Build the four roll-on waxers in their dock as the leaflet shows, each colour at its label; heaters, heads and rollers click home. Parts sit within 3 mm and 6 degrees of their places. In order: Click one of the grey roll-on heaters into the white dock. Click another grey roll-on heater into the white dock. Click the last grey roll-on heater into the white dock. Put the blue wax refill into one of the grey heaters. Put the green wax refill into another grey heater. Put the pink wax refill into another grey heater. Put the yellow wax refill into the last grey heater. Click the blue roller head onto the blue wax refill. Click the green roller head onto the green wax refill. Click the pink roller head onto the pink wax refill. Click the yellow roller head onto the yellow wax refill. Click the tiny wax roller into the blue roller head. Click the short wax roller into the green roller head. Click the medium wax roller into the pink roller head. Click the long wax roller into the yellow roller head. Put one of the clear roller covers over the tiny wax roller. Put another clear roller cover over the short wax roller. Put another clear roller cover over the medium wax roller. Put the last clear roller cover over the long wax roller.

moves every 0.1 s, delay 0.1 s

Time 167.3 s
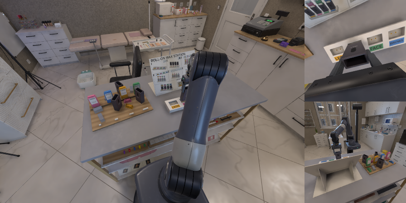C547 R564640405500600500595500531065e543548330 E482548

R500503500
R500505499
R500505499
R500505499
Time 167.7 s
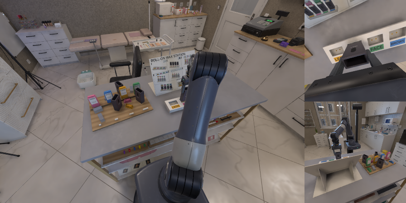C547 R564643406500600500595500531065e543548331 E482548

R500504499
R500504499
R500504499
R500505499
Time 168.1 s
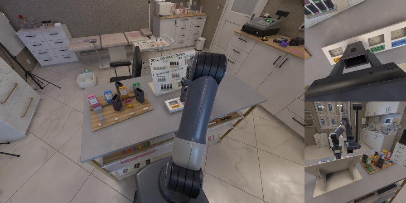C547 R564645406500600500595500531065e543549332 E482548

R500505499
R500505499
R500504499
R500504499
